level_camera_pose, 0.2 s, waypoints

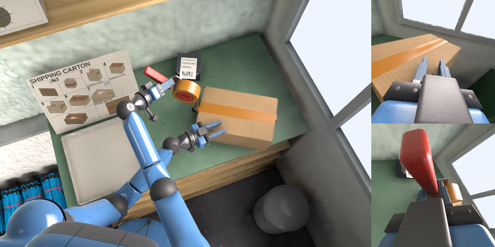R -70 1145 628, 63 35 69, 61 -77 -17, 26. L 145 1271 486, 90 14 40, 41 0 -91, 30. Base. Camera 1416, 0 93 37, 100 0 0
R483786407563535569561423483026 L536818372590514540541500409030 B500500500

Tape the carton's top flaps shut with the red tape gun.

R478791409567531568549413491000 L536822372590518540540500409030
